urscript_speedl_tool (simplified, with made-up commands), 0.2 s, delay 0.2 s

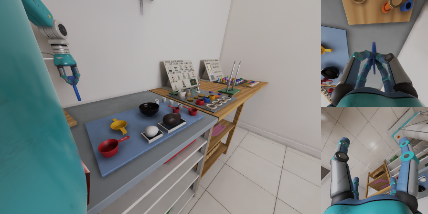R 505 -59 -174, -1 100 0, -64 0 77, 126, tips 0 -73 123, 72 0 123, 0 72 123, -72 0 123. L -437 112 535, 1 100 1, -100 1 -7, 3, tips 0 7 123, 10 0 122, 0 -9 123, -8 0 123. Base. Head 50 25. Camera 292, 0 42 91, 100 0 0

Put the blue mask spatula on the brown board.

right: speedl(in_tool([0.000, 0.000, 0.000, 0.00, 0.00, 0.00]), a=5)
right: rq_move(0)
right: set_thumb([0.000, 0.000, 0.000])
right: set_index([0.000, 0.000, 0.000])
right: set_middle([0.000, 0.000, 0.000])
right: set_ring([0.000, 0.000, 0.000])
left: speedl(in_tool([0.002, 0.262, -0.006, -0.04, 0.00, -0.07]), a=5)
left: rq_move(255)
left: set_thumb([0.000, 0.000, 0.000])
left: set_index([0.004, 0.005, 0.000])
left: set_middle([0.000, 0.000, 0.000])
left: set_ring([0.000, 0.005, 0.000])
set_base([0.000, 0.000, 0.00])
set_head([0.00, 0.00])
